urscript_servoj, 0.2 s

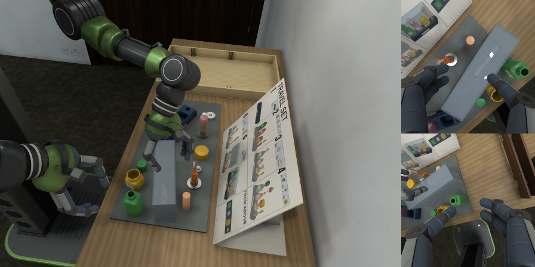R joints 33 -16 119 57 -98 75, 419 -278 205, 41 11 -90, -21 -95 -22, 40, tips 0 -29 146, 12 28 147, -12 28 146. L joints -28 25 65 40 -93 63, 546 -115 144, 19 -17 -97, -77 -64 -4, 65, tips 0 42 145, 12 -41 146, -12 -40 146. Torso joints 759. Base. Camera 653 -553 713, -5 69 -72, 99 13 5
servoj([0.5761, -0.2789, 2.0814, 0.9974, -1.7021, 1.3032]) # right
rq_move(175) # right
set_thumb([0.000, -0.029, 0.146]) # right
set_index([0.012, 0.028, 0.147]) # right
set_middle([-0.012, 0.028, 0.146]) # right
servoj([-0.4876, 0.4442, 1.1329, 0.6944, -1.6273, 1.1010]) # left
rq_move(123) # left
set_thumb([0.000, 0.042, 0.145]) # left
set_index([0.012, -0.041, 0.146]) # left
set_middle([-0.012, -0.040, 0.146]) # left
set_torso([0.759])
set_base([0.000, 0.000, 0.0000])

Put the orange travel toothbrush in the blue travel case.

set_middle([-0.012, 0.027, 0.146]) # right
servoj([-0.4931, 0.4070, 1.1967, 0.6758, -1.4002, 1.4673]) # left
rq_move(122) # left
set_index([0.012, -0.040, 0.147]) # left
set_middle([-0.012, -0.040, 0.147]) # left
set_base([0.000, 0.000, 0.0002])
